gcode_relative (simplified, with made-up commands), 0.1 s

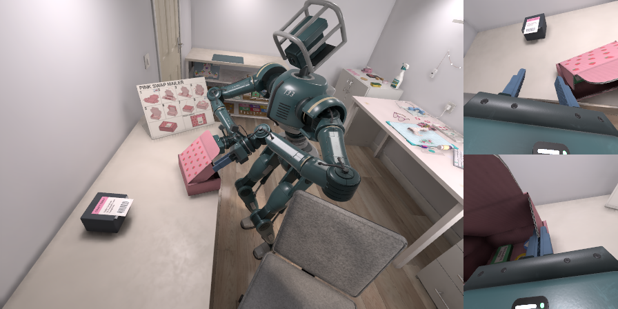R 481 -51 910, 99 1 -12, 1 -100 -3, 2. L 466 208 1018, 81 -3 -59, -35 -83 -43, 60. Base. Camera 671 793 1551, -32 -73 -61, -94 33 10

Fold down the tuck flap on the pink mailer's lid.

T1 G91 G1 X0.0 Y0.0 Z0.0 A0.0 B0.0 C0.0 S0.0
T2 G91 G1 X5.5 Y-8.1 Z9.9 A4.1 B5.8 C-5.0 S60.0
